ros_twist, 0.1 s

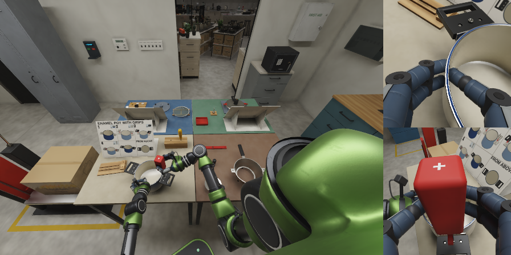R 539 -92 1156, 66 63 -41, 69 -73 -2, 36, tips 0 -28 146, 12 24 146, -12 25 145. L 596 74 982, 79 21 -58, 26 -97 0, 0, tips 0 8 145, 12 -6 146, -12 -7 146. Base. Camera 105 -41 1847, 61 -35 -71, -50 -87 0

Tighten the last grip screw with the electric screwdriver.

right_twist: {linear: {x: 0.000, y: -0.001, z: 0.011}, angular: {x: 0.00, y: 0.00, z: 0.00}}
right_gripper: {position: 0.021}
right_thumb: {thumb_x: 0.000, thumb_y: 0.000, thumb_z: 0.000}
right_index: {index_x: 0.000, index_y: 0.000, index_z: 0.000}
right_middle: {middle_x: 0.000, middle_y: 0.000, middle_z: 0.000}
left_twist: {linear: {x: 0.000, y: 0.000, z: 0.000}, angular: {x: 0.00, y: 0.00, z: 0.00}}
left_gripper: {position: 0.000}
left_thumb: {thumb_x: 0.000, thumb_y: 0.000, thumb_z: 0.000}
left_index: {index_x: 0.000, index_y: 0.000, index_z: 0.000}
left_middle: {middle_x: 0.000, middle_y: 0.000, middle_z: 0.000}
cmd_vel: {linear: {x: 0.000, y: 0.000}, angular: {z: 0.00}}
